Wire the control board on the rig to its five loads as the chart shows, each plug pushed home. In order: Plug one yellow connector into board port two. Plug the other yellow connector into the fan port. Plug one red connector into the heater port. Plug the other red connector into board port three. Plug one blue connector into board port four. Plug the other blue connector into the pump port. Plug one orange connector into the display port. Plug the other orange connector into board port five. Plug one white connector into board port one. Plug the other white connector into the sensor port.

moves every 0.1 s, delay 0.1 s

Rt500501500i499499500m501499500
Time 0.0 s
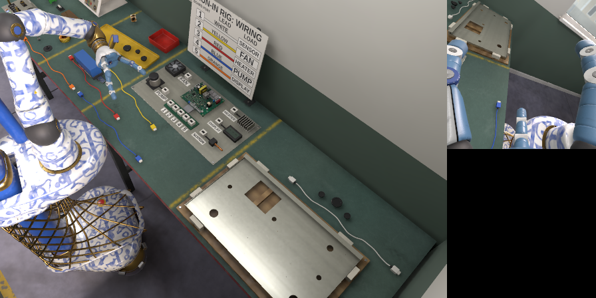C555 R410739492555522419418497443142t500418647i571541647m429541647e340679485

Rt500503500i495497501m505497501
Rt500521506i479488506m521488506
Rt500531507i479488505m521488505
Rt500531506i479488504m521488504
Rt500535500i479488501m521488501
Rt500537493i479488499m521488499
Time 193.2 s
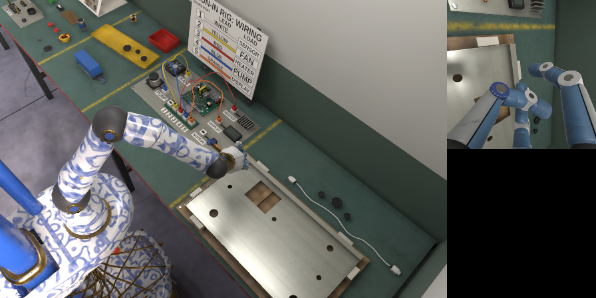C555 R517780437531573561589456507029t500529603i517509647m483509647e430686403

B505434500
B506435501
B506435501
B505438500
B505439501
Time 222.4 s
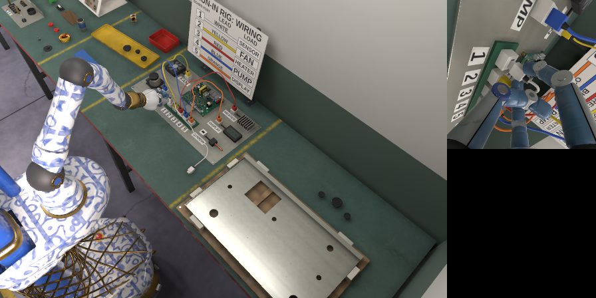C555 R439808531561558554542419540023t500529603i515502647m486501647e390699461

R500504503492500500500
R503503502495500508500
R505502499500501510500
R504503498505501508500
R503505496509500503500
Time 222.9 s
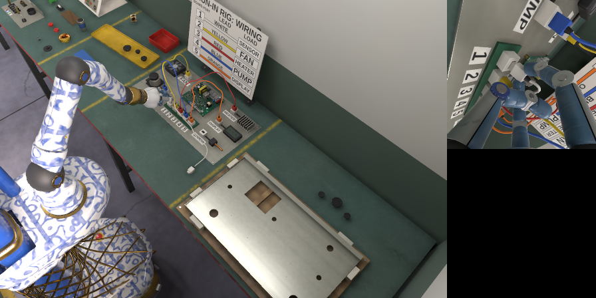C555 R439808531557565550546424545023t500529603i516503647m486503647e387698461

R501506496510500498500
R498506497509500493500
R497506498505500490500e506514510
R497505500500500490500
R498504502495500493500
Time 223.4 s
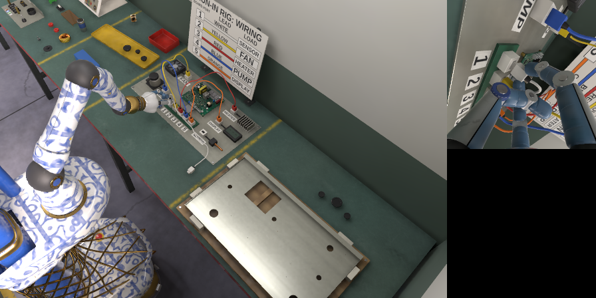C555 R439809530562552558539415535023t500529603i516505648m486503647e394701460

R500503503491501498500
R502502504489501503500
R504502503490501508500
R504502502494500511500
R503503499501500506500
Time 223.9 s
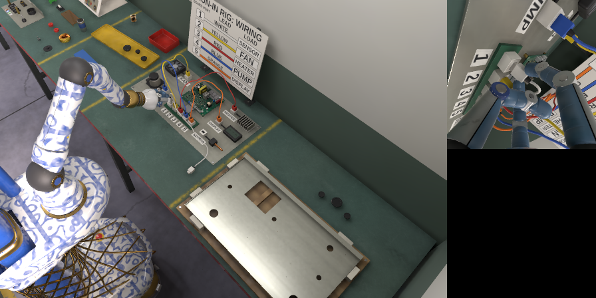C555 R439809531561561550541421546023t500529603i515505647m486503647e389700462

R501504497507500500500
R500505498506500498500
R500504499503500500500
hold
hold
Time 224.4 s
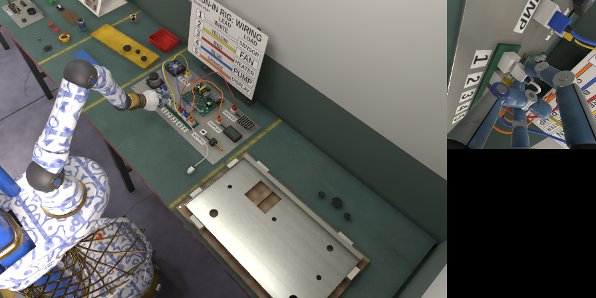C555 R439809531560558554542419540023t500529603i515505647m486503647e393700460

R499503501496500498500
R499503502494500496500
R501503502493500501500
R503503501494501508500
R503503501498501509500
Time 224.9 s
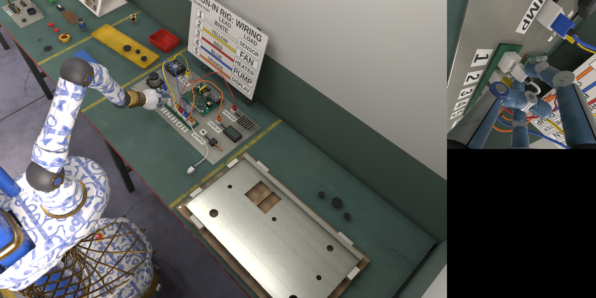C555 R439809531561562550542422546023t500529603i515505647m485503647e390700461

R502503499502500506500
R502505498506500501500
R500506497509500496500
R498506497508500492500
R497506498506500491500
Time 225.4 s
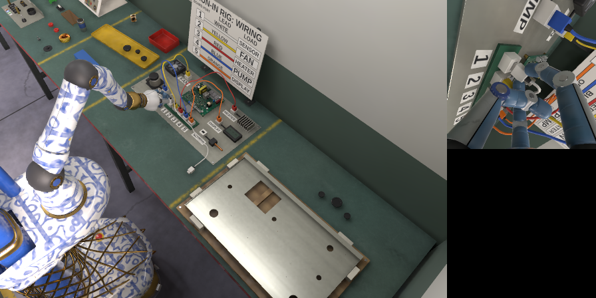C555 R439809531560558555543419539024t500529603i515505647m486504647e394700459

R497505500503500493500
R499505500499500496500
R501503502494500501500
R502503503491500506500
R504502503491500510500
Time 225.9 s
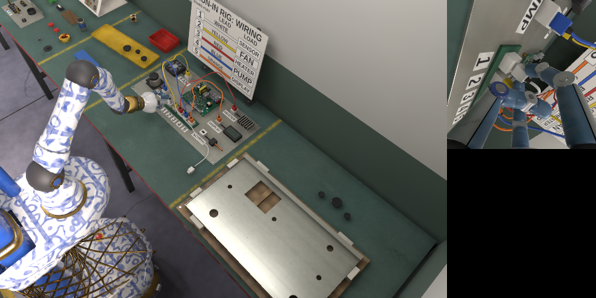C555 R438810531563554555538416540024t500529603i515505647m485504647e393702462

R504502503493500511500
R503502501496500508500
R502504500499500504500
R501505499503501498500
R500506498506500494500
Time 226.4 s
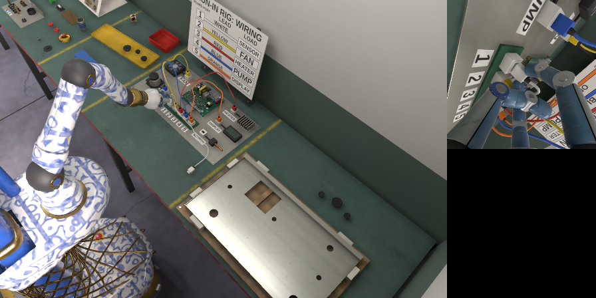C555 R439810531557564551547424545023t500529603i514505647m485503647e392699459

R499506498507500493500e511511504
R499505499505500495500e509510504
R500504500501500499500
R501503501497500503500
hold
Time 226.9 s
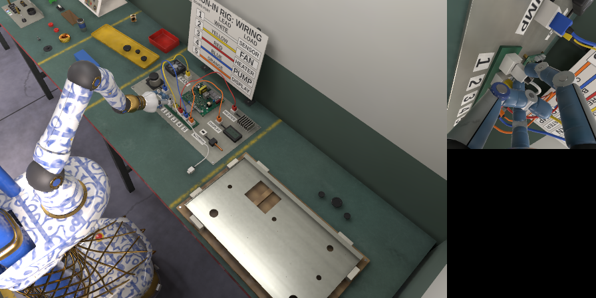C555 R439810531562556556540417539024t500529603i515505647m485504647e395702460

hold
hold
hold
R503503501496500504500
R504503502493500508500
R503503502494500507500
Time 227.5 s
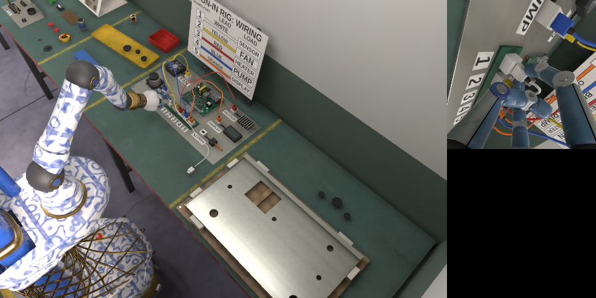C555 R439810531559561553544421542023t500529603i515505647m485503647e394701460

R502504501498500502500
R500505499502500497500
R499506498506500494500
R498506498508500492500
R498506498508500492500
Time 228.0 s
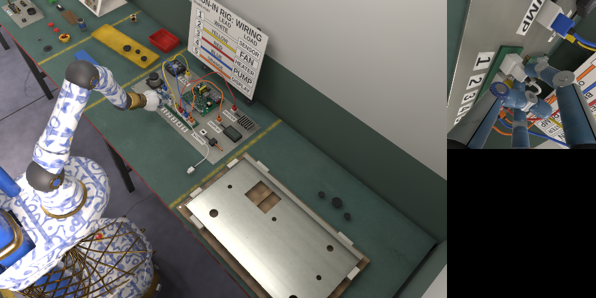C555 R439810531561558554542419540024t500529603i515504647m486504647e394701460

R499505498505500495500
R500504499501500499500
R502503501496500503500
R504502502493500507500
R504502502493500508500
